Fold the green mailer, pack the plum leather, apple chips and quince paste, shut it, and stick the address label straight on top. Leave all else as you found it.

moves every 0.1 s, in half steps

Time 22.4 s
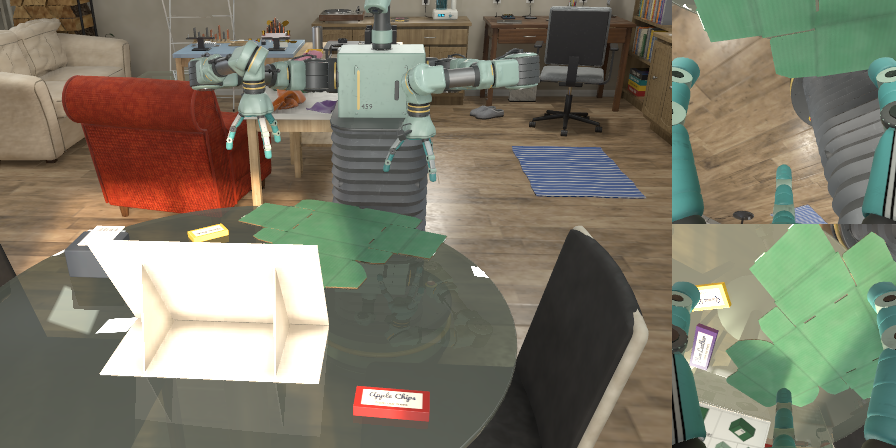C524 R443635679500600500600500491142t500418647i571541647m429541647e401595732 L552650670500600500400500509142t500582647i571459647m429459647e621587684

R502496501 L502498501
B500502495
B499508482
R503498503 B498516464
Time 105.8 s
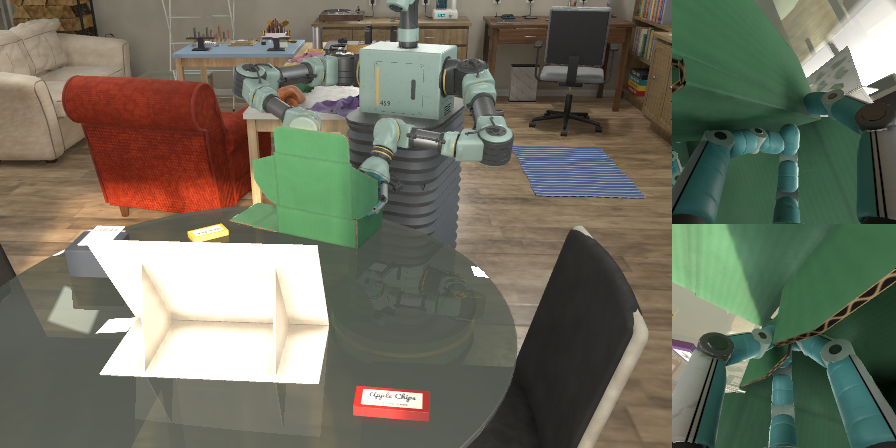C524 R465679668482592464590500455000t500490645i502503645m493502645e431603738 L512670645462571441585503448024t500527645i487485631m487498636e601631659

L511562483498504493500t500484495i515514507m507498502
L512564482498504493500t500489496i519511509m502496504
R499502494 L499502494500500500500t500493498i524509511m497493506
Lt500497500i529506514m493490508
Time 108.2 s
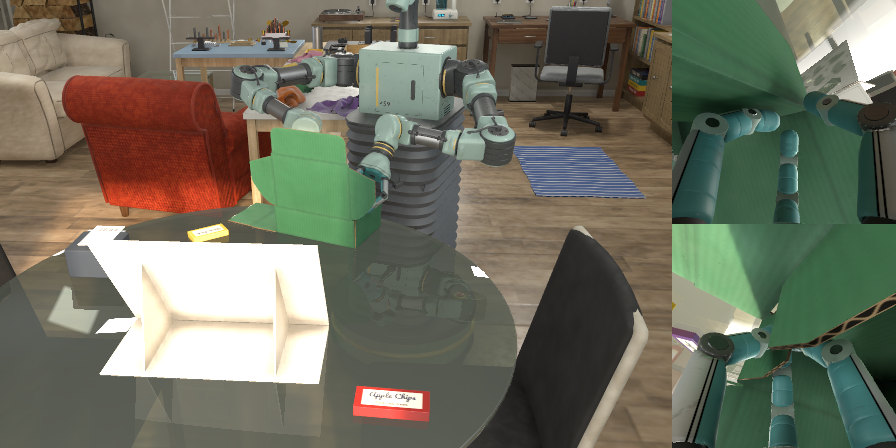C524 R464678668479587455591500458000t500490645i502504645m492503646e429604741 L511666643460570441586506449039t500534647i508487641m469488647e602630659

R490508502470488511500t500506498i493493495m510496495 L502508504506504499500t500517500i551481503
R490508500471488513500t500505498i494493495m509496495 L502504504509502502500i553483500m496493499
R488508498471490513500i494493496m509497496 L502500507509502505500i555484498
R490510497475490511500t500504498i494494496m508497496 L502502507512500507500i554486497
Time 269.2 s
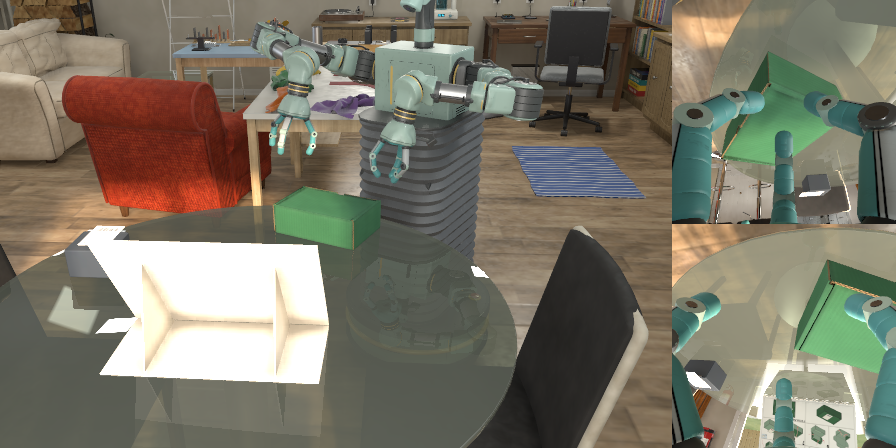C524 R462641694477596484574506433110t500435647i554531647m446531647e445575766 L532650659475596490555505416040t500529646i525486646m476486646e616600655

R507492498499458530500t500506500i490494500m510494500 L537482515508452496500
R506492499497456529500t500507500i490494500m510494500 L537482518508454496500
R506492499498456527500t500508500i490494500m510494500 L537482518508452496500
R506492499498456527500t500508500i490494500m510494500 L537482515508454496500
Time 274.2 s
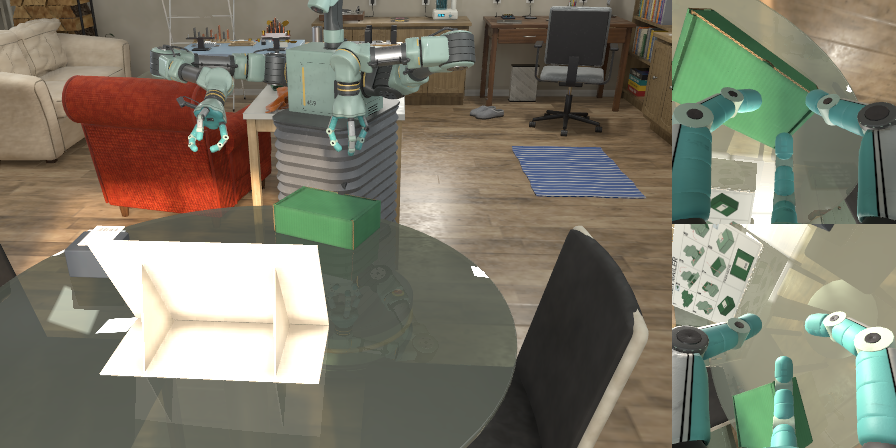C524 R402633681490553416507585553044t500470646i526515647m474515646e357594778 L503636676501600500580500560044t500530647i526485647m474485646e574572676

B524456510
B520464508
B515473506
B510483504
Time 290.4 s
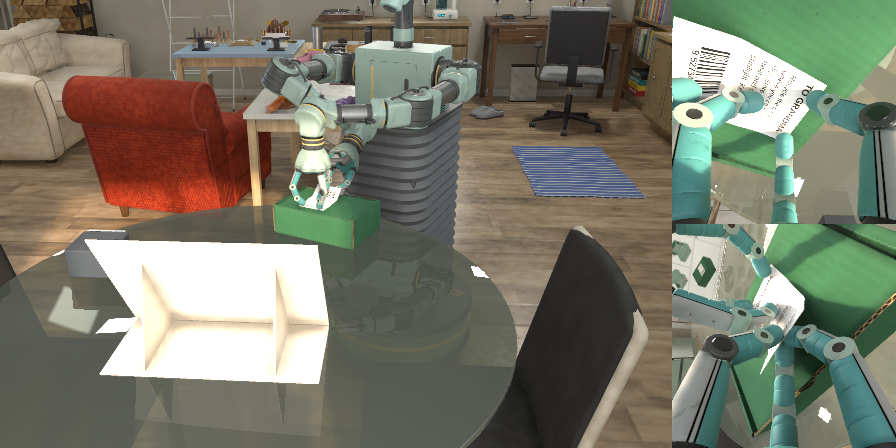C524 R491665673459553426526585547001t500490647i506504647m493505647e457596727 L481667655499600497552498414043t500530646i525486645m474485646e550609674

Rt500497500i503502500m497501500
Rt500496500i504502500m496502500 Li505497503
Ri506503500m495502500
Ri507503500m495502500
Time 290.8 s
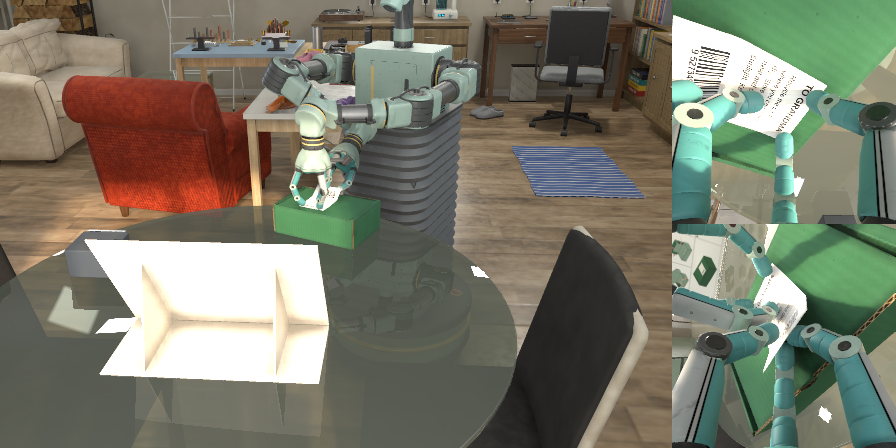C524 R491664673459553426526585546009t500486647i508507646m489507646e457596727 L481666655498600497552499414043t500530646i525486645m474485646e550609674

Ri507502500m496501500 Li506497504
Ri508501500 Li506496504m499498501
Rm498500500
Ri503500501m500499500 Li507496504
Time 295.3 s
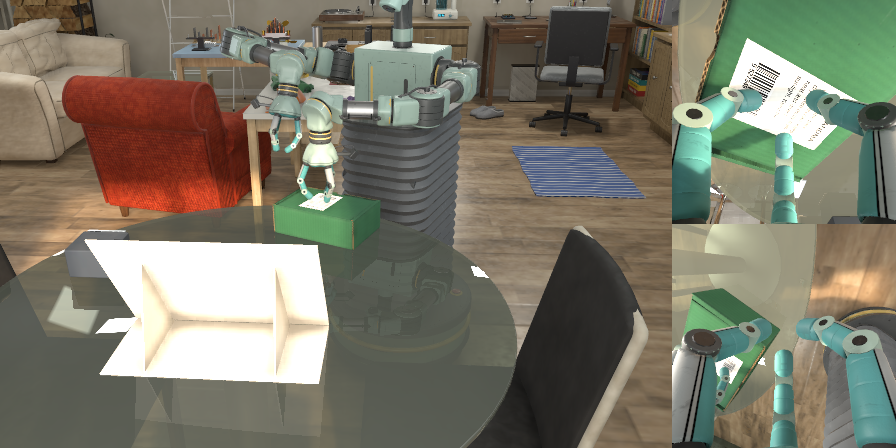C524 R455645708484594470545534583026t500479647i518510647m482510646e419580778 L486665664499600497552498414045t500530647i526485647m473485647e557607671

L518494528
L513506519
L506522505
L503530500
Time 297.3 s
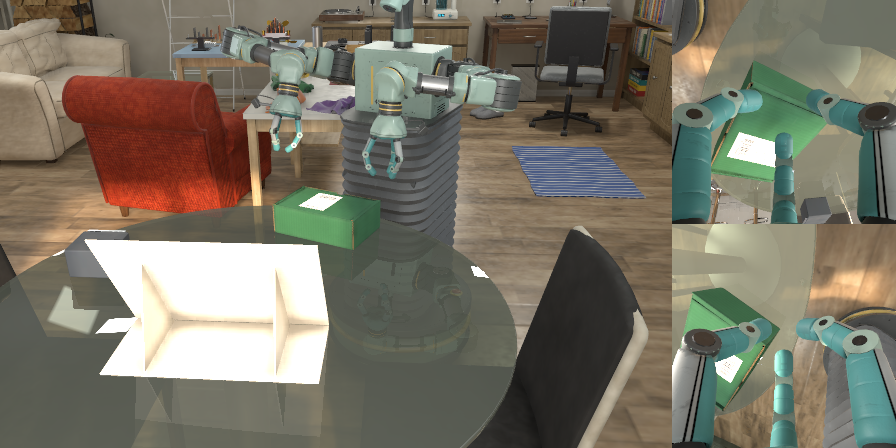C524 R456645708484594470545534583026t500479647i518510647m482510646e419580778 L532645653492599487552493415045t500530647i526485646m473485647e604596663

L580476478
L545486490497500500500
hold
hold
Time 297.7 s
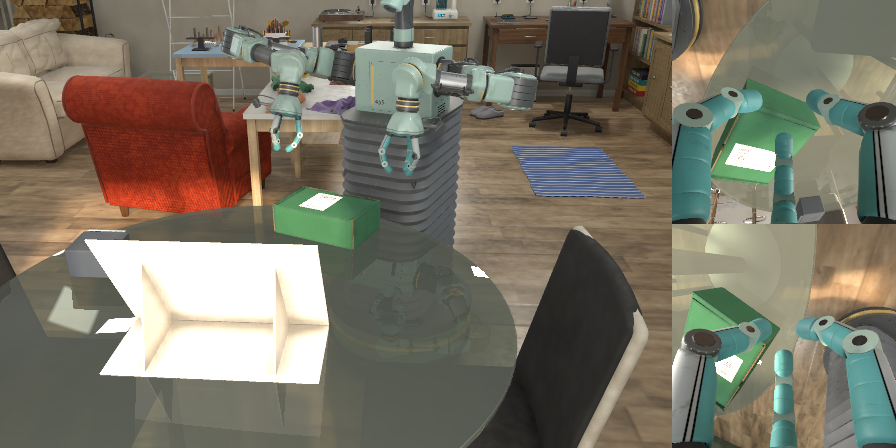C524 R456645708484594470545534582026t500479647i518510647m482510646e419580778 L540643651492599485552491415045t500530647i526485646m473485647e614595664

hold
hold
hold
hold
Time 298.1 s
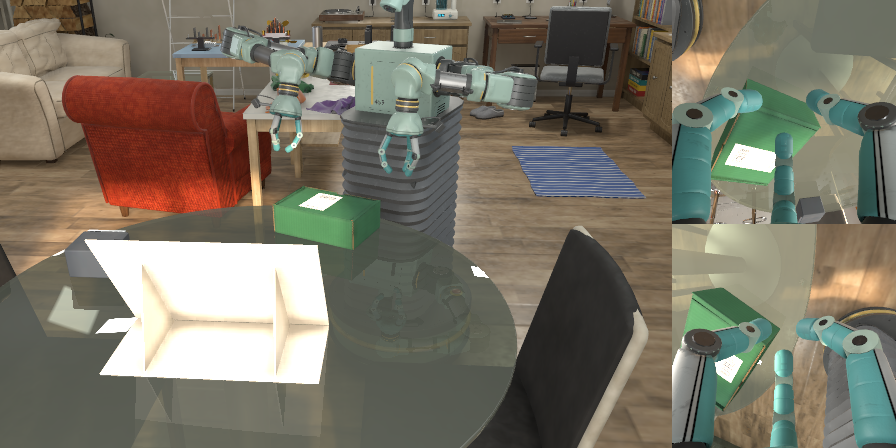C524 R456645708484594470545534583026t500479647i518510647m482510646e419580778 L540643651492599485552491415045t500530647i526485646m473485647e614595664

R502498501
L502498501
hold
hold
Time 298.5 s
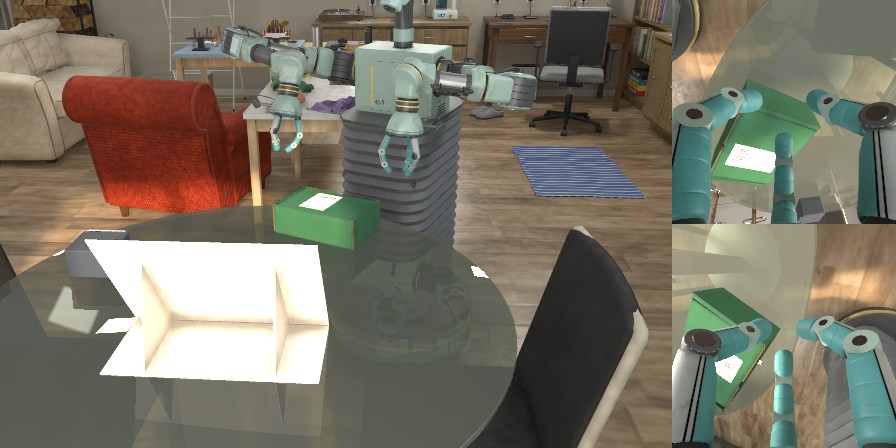C524 R456645708484594470545534583026t500479647i518510647m482510646e419580778 L540643651492599485552491415045t500530647i526485646m473485647e614595664

done
